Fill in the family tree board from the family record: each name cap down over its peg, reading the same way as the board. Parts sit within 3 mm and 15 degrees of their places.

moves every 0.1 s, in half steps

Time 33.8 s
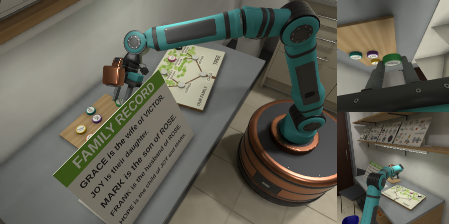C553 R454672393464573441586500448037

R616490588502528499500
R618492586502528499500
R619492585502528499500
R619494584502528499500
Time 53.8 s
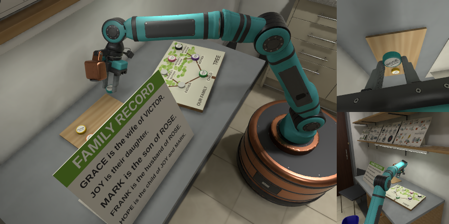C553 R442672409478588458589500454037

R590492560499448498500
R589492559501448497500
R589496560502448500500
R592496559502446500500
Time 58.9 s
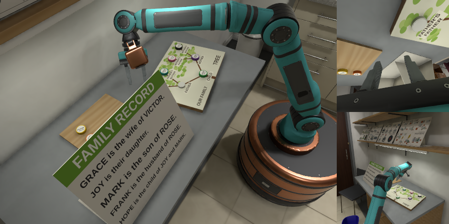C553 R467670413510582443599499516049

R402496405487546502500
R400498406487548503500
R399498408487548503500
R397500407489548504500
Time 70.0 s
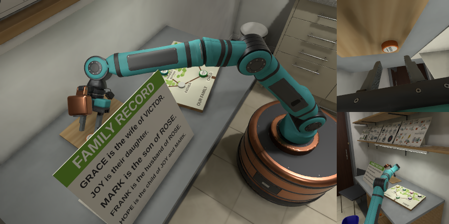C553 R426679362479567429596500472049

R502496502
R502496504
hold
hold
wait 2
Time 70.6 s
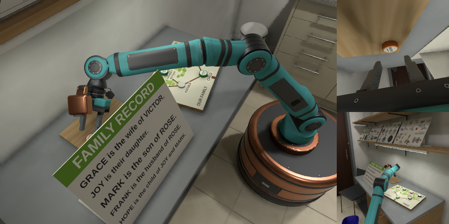C553 R426679362479567429596500472049

R499512492
R496528484
R496540484
R499540490
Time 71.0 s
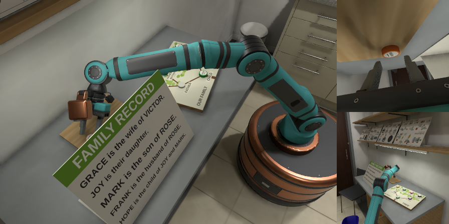C553 R426684360479567429596500472049

R502530498
R502522500
R502512502
hold
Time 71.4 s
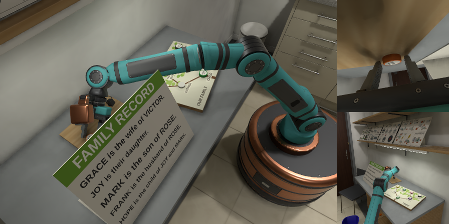C553 R426688360479567429596500472049

hold
hold
hold
R502496500500500500460
R502496500500500500460
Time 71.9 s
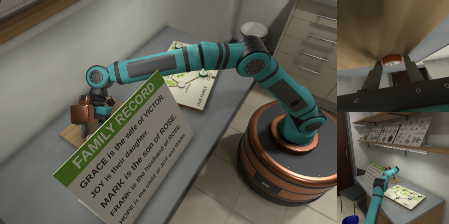C553 R426688360479567429596500472038

R502496500500500500462
hold
R502488502
R502474502
R503454510500508500500
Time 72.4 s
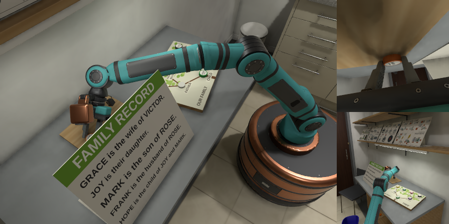C553 R426687360479567429596500472037

R503438526500522500500
R515432549500538500500
R534436574500546502500
R556446591500550502500
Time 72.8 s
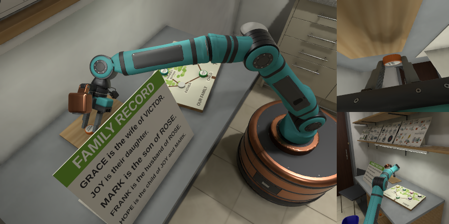C553 R427677366469567433590499457037

R572460601501550502500
R581472603500550500500
R586480603500550500500
R589484601502550499500
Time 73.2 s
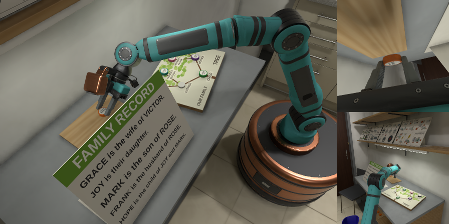C553 R439672382451567444575500434037

R593488598502550499500
R594490598503550501500
R596492597502550499500
R597494596501550499500
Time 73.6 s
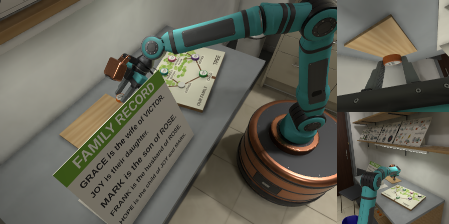C553 R454670398437567460554500416037

R598496595501550499500
R597498593502550501500
R599498592502550501500
R601500592502550501500
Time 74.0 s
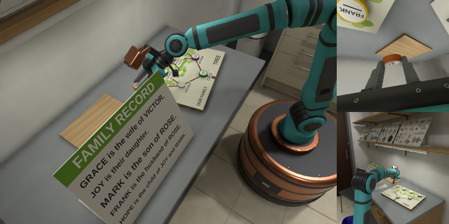C553 R469670413429567478529499404037

R602500591501550498500
R603502588501552498500
R603504587501552498500
R605506585502552499500
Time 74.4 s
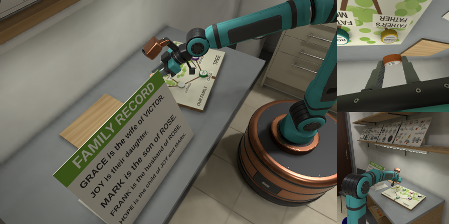C553 R486671428426567499501499400037

R606510584502550500500
R607514582502550500500
R610520580502550500500
R603526569502552498500
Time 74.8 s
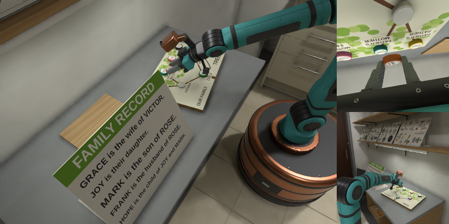C553 R503673441428567519474499403037

R592532553502552498500
R570534534502548500500
R547530518502538500500
R527522507502526499500
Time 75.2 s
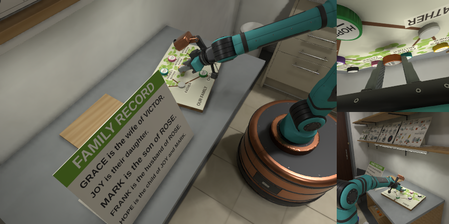C553 R515679448435567537450499414037

hold
hold
hold
hold
hold
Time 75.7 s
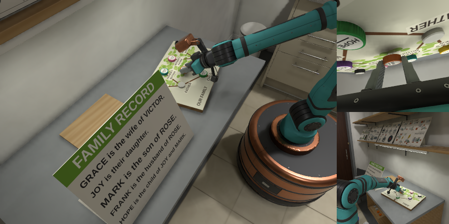C553 R517681448438567541445500417037

hold
R502498499
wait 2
R504508498500502500500
R504518498
R504522498
R502518499
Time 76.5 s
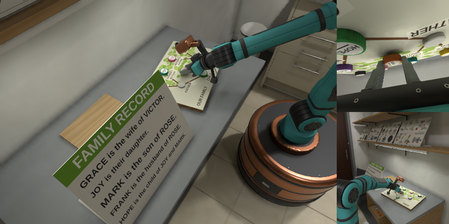C553 R517683448439567542444500417037

R502510499
hold
hold
hold
R502500499500500500512
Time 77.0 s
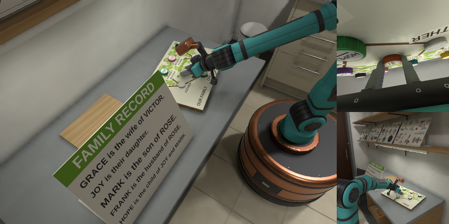C553 R517684448439567542444500417037

hold
hold
hold
R503486501
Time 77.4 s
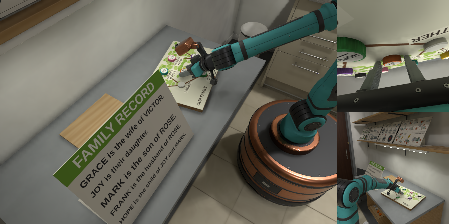C553 R517685448439567542444500417049

R501470502
R500462500499492498500
R500466500498480496500
R501476497495468493500
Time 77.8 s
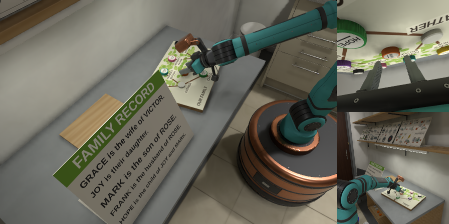C553 R517680447437568538449501414049

R502482499495460493500
R502482499496458493500
R502482499496458493500
R500482498496458493500
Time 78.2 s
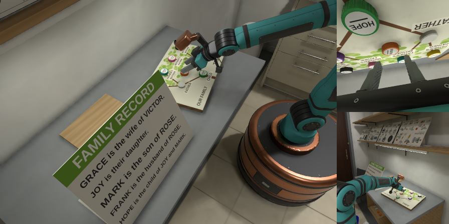C553 R517678447434572521470500405049

R500484498498456490500
R502484498499456490500
R506484500500456490500
R508486500498456492500
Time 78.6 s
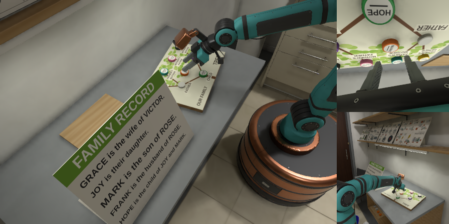C553 R517675447435576505493501400049

R512492499499456492500
R510498499499460492500
R506502499499466494500
R502504499501476496500
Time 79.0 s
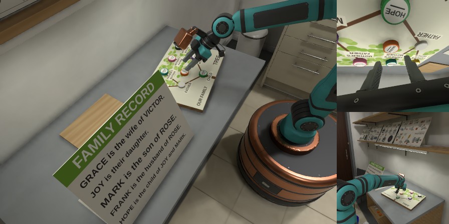C553 R518675447439578491515500401049

hold
R503500499500494500500
hold
hold
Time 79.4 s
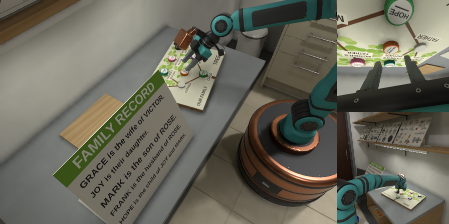C553 R518676447439579488519500402049

hold
R494514498
R487530495501500498500
R487542495
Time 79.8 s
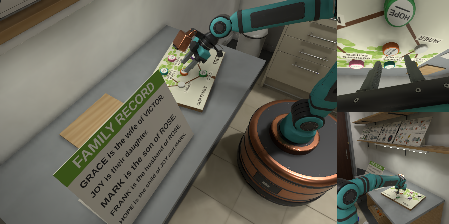C553 R517679447440579488519500402049

R491542497
R499532497
R503522499
R503512499
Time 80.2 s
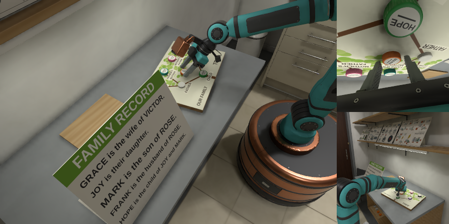C553 R516684446440579488519500402049

hold
hold
hold
R502498501500500500460
R502498501500500500460
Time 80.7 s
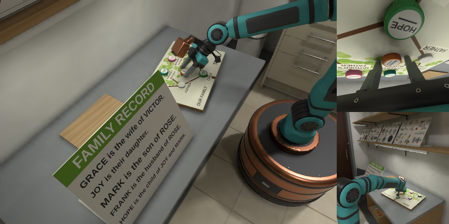C553 R516685446440579488519500402048

R502498501500500500460
R503498499500500500490
R503496499500500500490
R503482499500500500490
R501466498500504500500
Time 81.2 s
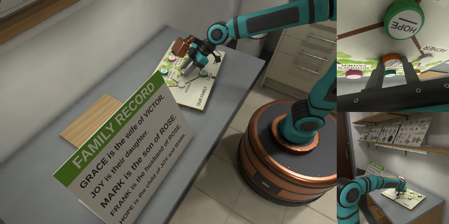C553 R516685447440579488519500402037

R501456498500516500500
R501458498500532500500
R500462494500544500500
R497466489501550502500
